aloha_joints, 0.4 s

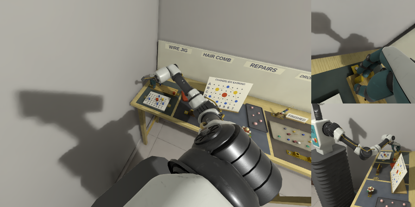R joints 22 46 81 -150 61 -161, 558 -460 881, 12 -6 -99, 90 -40 14, 20, tips 15 29 125, 23 64 126, 7 65 125, -10 40 66, -21 39 59. Torso joints 340. Base. Head -40 49. Camera 71 -56 1436, 47 -42 -77, -64 -76 2
[0.390, 0.808, 1.417, -2.618, 1.067, -2.803, 0.21, 0.015, 0.029, 0.125, 0.023, 0.064, 0.126, 0.007, 0.065, 0.125, -0.010, 0.040, 0.066, -0.021, 0.039, 0.059, 0.340, 0.000, 0.000, 0.000, -0.701, 0.849]

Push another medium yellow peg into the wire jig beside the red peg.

[0.390, 0.808, 1.418, -2.618, 1.067, -2.803, 0.03, 0.015, 0.039, 0.124, 0.023, 0.054, 0.126, 0.007, 0.056, 0.125, -0.010, 0.040, 0.066, -0.021, 0.039, 0.059, 0.340, 0.000, 0.000, 0.000, -0.700, 0.849]
